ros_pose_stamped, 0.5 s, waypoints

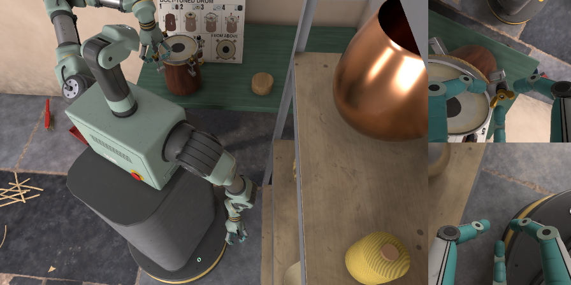R 88 -314 333, -34 -25 -91, -28 95 -15, 36, tips 0 -26 146, 22 13 147, -22 13 147. L 412 265 991, 0 0 -100, -98 17 0, 44, tips 0 30 133, 26 -15 132, -26 -15 132. Base. Camera -249 -478 1839, 43 31 -85, 53 -85 -4
right_pose: {position: {x: 0.0876, y: -0.3144, z: 0.3329}, orientation: {x: 0.125, y: -0.969, z: 0.103, w: 0.187}}
right_gripper: {position: 0.0356}
right_thumb: {thumb_x: 0.0000, thumb_y: -0.0257, thumb_z: 0.1464}
right_index: {index_x: 0.0223, index_y: 0.0129, index_z: 0.1467}
right_middle: {middle_x: -0.0225, middle_y: 0.0129, middle_z: 0.1467}
left_pose: {position: {x: 0.4119, y: 0.2647, z: 0.9909}, orientation: {x: 0.643, y: -0.766, z: 0.001, w: 0.001}}
left_gripper: {position: 0.0440}
left_thumb: {thumb_x: 0.0000, thumb_y: 0.0302, thumb_z: 0.1326}
left_index: {index_x: 0.0255, index_y: -0.0150, index_z: 0.1323}
left_middle: {middle_x: -0.0261, middle_y: -0.0152, middle_z: 0.1324}
base: {forward: 0.0000, left: 0.0000, turn_left: 0.000}

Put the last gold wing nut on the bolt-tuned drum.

right_gripper: {position: 0.0358}
right_thumb: {thumb_x: 0.0000, thumb_y: -0.0257, thumb_z: 0.1470}
right_index: {index_x: 0.0230, index_y: 0.0130, index_z: 0.1466}
right_middle: {middle_x: -0.0220, middle_y: 0.0130, middle_z: 0.1466}
left_pose: {position: {x: 0.4175, y: 0.2666, z: 1.0306}, orientation: {x: 0.766, y: -0.643, z: 0.001, w: 0.001}}
left_thumb: {thumb_x: 0.0000, thumb_y: 0.0300, thumb_z: 0.1326}
left_index: {index_x: 0.0252, index_y: -0.0150, index_z: 0.1325}
left_middle: {middle_x: -0.0261, middle_y: -0.0150, middle_z: 0.1323}
base: {forward: 0.0000, left: -0.0002, turn_left: 0.000}
